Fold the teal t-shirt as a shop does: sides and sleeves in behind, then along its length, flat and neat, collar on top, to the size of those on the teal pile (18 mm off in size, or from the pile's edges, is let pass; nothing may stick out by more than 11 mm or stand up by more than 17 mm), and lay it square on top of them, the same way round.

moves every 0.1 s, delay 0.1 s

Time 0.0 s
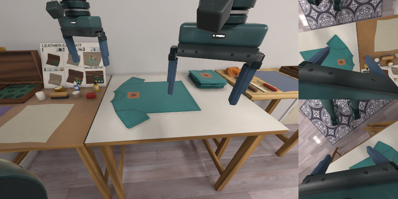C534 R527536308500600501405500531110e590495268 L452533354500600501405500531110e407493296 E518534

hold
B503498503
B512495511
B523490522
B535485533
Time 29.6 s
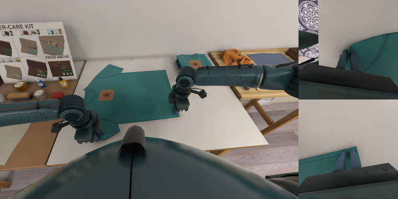C551 R533630336500600500509500400015e599552308 L445629303500600500491500600014e379553273 E494552

hold
L500501500500500500497
hold
R500500500500500500497
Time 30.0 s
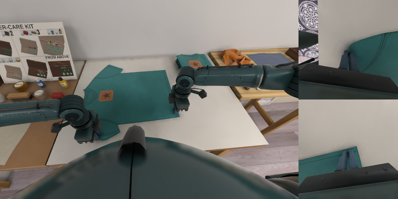C551 R533630336500600500509500400009e599552308 L445629303500600500491500600006e379553274 E494552

hold
R500500500500500500505
hold
R500501500500500500495
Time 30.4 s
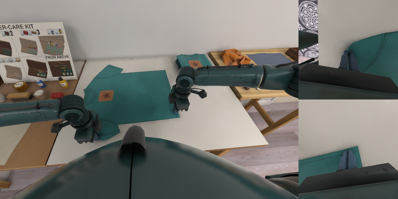C551 R533630336500600500509500400004e599552308 L445629303500600500491500600006e379553274 E494552

hold
hold
hold
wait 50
R500499499500500500538
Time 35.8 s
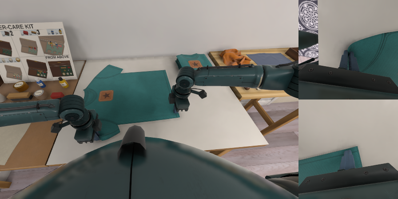C551 R533630336500600500509500400000e599552308 L445629303500600500491500600006e379553274 E494552

hold
R500499499
hold
R500501500
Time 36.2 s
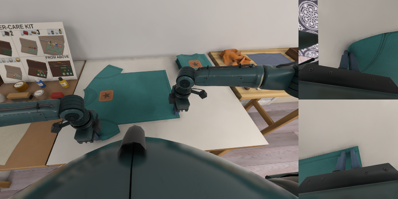C551 R533630336500600500509500400020e599552308 L445629303500600500491500600006e379553273 E494552

R500502500
R500503500
R500503500
R500503500
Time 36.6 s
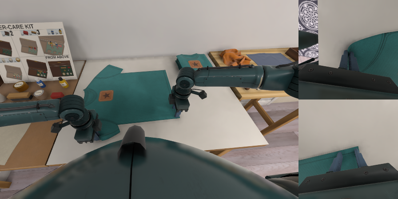C551 R533631336500600501509501400038e599552308 L445629303500600500491500600006e379553274 E494552

R500503500
hold
hold
R500503500499500500496
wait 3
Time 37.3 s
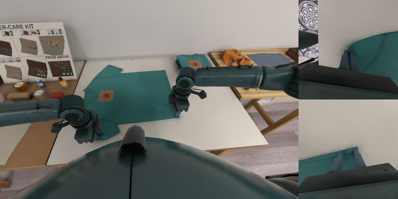C551 R533631336500600500509500400034e599552308 L445629303500600500491500600006e379553274 E494552

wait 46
R500503499500500500496
hold
hold
R501503499499500500497
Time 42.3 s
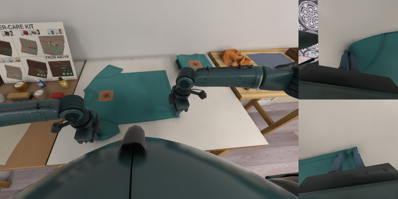C551 R533631336500600501509501400030e599552308 L445629303500600500491500600006e379553274 E494552

hold
hold
R501503500499500500497
hold
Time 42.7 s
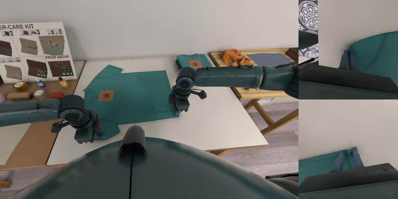C551 R533631336500600501509501400025e599553308 L445629303500600500491500600006e379553274 E494552

hold
R501503499500500500497
hold
R500503499499500500497
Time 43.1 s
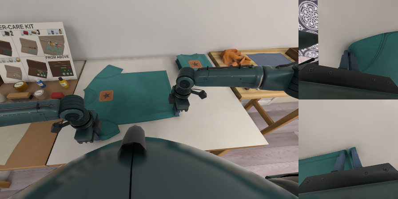C551 R533631336500600501509501400022e599553308 L445629303500600500491500600006e379553274 E494552

R500502499499500500490
hold
R501503499499500499505
hold
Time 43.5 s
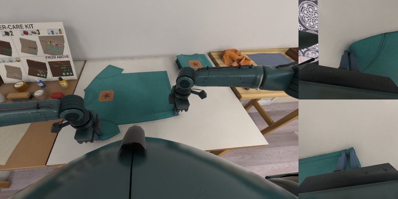C551 R533631336500600500509500400012e599553308 L445629303500600500491500600006e379553274 E494552

R501502499500500500500
L500502500500500500495
hold
hold
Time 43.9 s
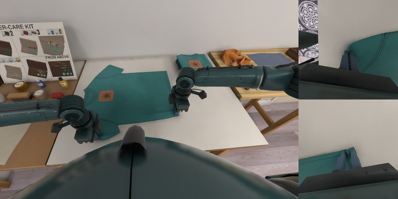C551 R533631336500600501509501400017e599553308 L445629303500600500491500600003e379553274 E494552

R501502500499500500496
hold
hold
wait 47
R500502499500500499496
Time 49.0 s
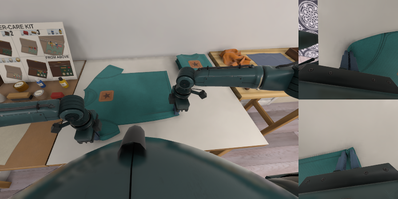C551 R533631336500600500510500400013e599553308 L445629303500600500491500600003e379553274 E494552

Re498498502
hold
hold
hold
